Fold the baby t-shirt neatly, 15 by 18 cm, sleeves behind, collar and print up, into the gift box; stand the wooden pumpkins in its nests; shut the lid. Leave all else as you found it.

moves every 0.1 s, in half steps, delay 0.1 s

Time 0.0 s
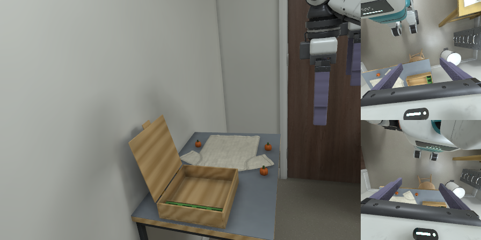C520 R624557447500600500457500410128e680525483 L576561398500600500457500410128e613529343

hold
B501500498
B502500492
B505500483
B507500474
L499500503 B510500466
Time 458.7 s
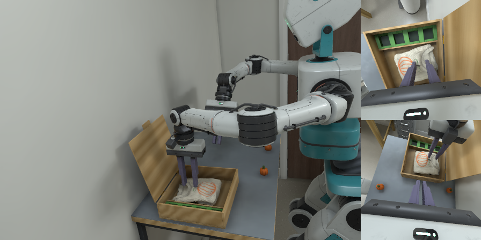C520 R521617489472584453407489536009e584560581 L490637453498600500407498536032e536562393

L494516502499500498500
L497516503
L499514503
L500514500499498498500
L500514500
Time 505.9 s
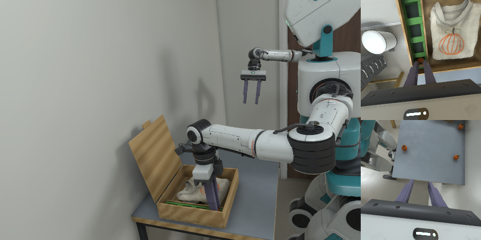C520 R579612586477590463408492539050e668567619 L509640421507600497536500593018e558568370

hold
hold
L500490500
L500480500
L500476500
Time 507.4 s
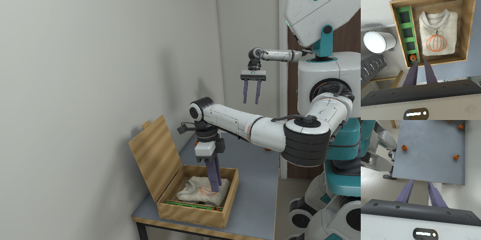C520 R579612586477590463408492539050e668567619 L513626430506600497536500593022e555564372

L528496552
L531498559500502500500
L535496566
L540496573502504499500
L543498576e464482541
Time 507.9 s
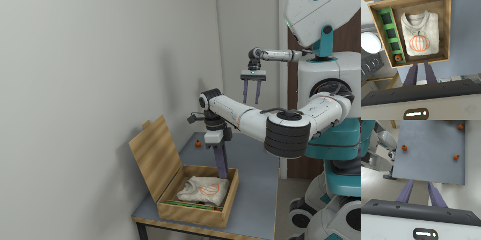C520 R579612586477590463408492539050e668567619 L522625446506600497537501593022e549562378

L546498577500502500500e462478546
L547498581500504500500e459478556
L547500581502504499500e461478561
L546500579503504501500e463482567
L546498577503504501500
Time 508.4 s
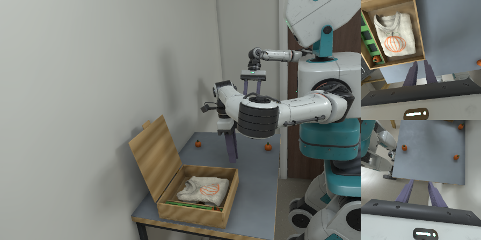C520 R579612586477590463408492539050e668567619 L535624468505600497540501592022e538556393

L546500572502504499500
L545500571503504501500
L547502570503506501500
L552504570503508503500
L556504569503508503500e489480585
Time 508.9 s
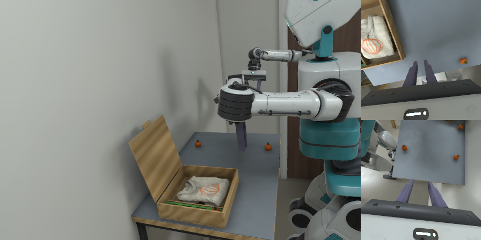C520 R579612586477590464408492539050e668567619 L548625488504600498545500589022e529553414

L557504568504508505500e494482588
L557506568504508505500e497490589
L557508566504506505500e503490588
L555510563504506505500
L553510557504506505500
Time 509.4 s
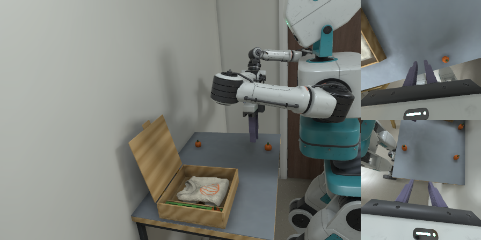C520 R579612586477590464408492539050e668567619 L564626506498600500551501586022e528549439

L549510550503506503500
L541510542503506501500
L535510536
L529512532
L525514527503500501500
